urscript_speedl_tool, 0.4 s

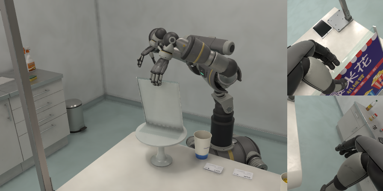R 7 479 1637, 3 100 -5, -97 2 -24, 81, tips 13 -10 103, 18 89 104, 3 90 105, -11 90 102, -24 88 86. L 49 444 1243, 3 95 30, 64 -25 73, 28, tips 13 -19 104, 17 -60 105, 4 -60 105, -10 -60 102, -23 -62 92. Camera 930, -1 38 92, 100 4 0

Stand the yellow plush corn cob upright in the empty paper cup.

speedl(in_tool([0.097, 0.015, 0.199, 0.12, 0.53, -0.33]), a=5) # right
rq_move(0) # right
set_thumb([0.000, 0.000, 0.000]) # right
set_index([0.000, 0.000, 0.000]) # right
set_middle([0.000, 0.000, 0.000]) # right
set_ring([0.000, 0.000, 0.000]) # right
set_little([0.000, 0.000, 0.000]) # right
speedl(in_tool([-0.091, 0.143, -0.088, 0.10, 0.00, 0.02]), a=5) # left
rq_move(166) # left
set_thumb([0.000, 0.000, 0.000]) # left
set_index([0.000, 0.000, 0.000]) # left
set_middle([0.000, 0.000, 0.000]) # left
set_ring([0.000, 0.000, 0.000]) # left
set_little([0.000, 0.000, 0.000]) # left
